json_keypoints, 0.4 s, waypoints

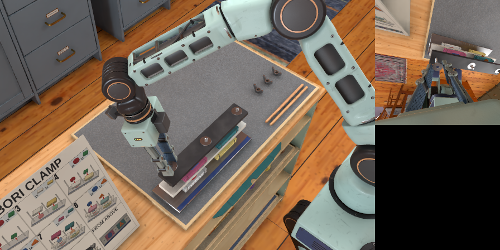R 414 239 179, -27 -16 -95, 50 -86 0, 28. Base. Camera -1 648 1064, 40 -47 -79, -75 -66 0
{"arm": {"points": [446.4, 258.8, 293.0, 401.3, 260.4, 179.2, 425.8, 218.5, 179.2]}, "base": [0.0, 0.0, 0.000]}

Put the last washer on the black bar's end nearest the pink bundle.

{"arm": {"points": [446.1, 258.8, 283.0, 403.4, 259.2, 168.8, 424.8, 222.0, 168.7]}, "base": [0.0, 0.1, 0.000]}
